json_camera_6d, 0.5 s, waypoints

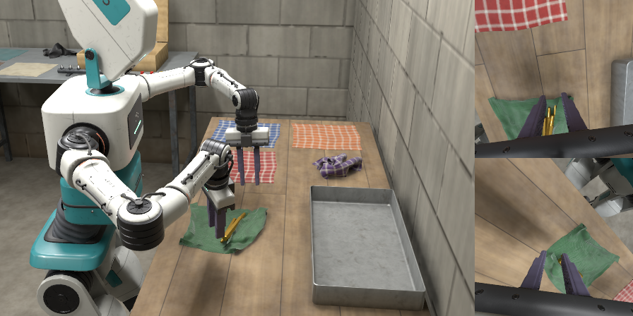R -55 185 1502, -1 76 65, -42 -59 69, 34. L 39 71 1758, 6 95 30, 99 -3 -12, 34. Base. Camera 876, 0 -91 -41
{"right": {"position": [-0.055, 0.185, 1.502], "rotation": [-0.906, 0.268, -0.328, -0.423, -0.592, 0.686], "gripper": 0.034}, "left": {"position": [0.039, 0.071, 1.758], "rotation": [0.104, -0.310, 0.945, 0.993, -0.026, -0.118], "gripper": 0.034}, "base": [0.000, 0.000, 0.000]}

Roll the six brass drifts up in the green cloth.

{"right": {"position": [-0.048, 0.185, 1.512], "rotation": [-0.713, 0.402, -0.574, -0.701, -0.409, 0.584], "gripper": 0.034}, "left": {"position": [0.046, 0.086, 1.749], "rotation": [0.102, -0.375, 0.922, 0.989, -0.064, -0.135], "gripper": 0.034}, "base": [0.000, 0.000, -0.001]}
